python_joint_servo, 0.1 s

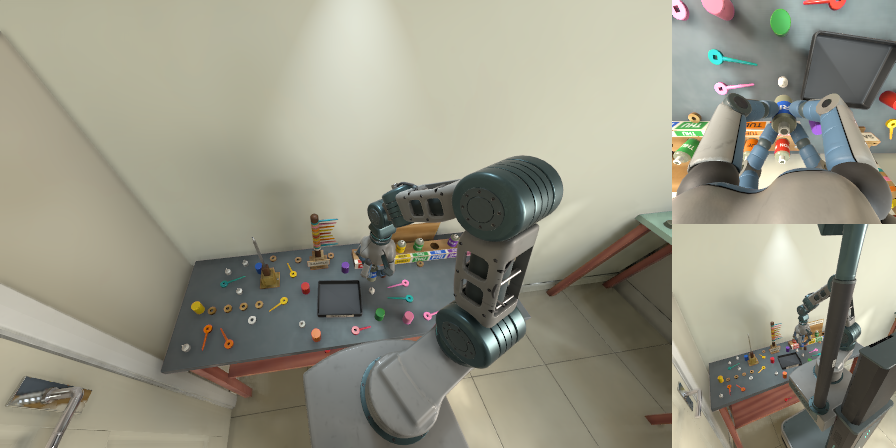R joints 70 -86 12 129 0 38 -23, 401 -72 115, 0 1 -100, 77 64 0, 27, tips 0 -23 157, 23 0 157, 0 23 157, -23 0 157. Torso joints 577. Base. Camera 17 145 789, 66 -16 -73, -23 -97 0
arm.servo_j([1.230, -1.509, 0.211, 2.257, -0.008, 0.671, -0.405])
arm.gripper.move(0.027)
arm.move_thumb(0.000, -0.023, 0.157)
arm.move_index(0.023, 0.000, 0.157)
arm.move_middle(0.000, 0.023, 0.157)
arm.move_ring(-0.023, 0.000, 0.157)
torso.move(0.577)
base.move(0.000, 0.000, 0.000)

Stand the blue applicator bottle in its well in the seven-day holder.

arm.servo_j([1.344, -1.448, 0.242, 2.201, -0.001, 0.696, -0.582])
arm.gripper.move(0.012)
arm.move_thumb(0.000, -0.014, 0.153)
arm.move_index(0.010, 0.000, 0.151)
arm.move_middle(0.000, 0.010, 0.151)
arm.move_ring(-0.010, 0.000, 0.151)
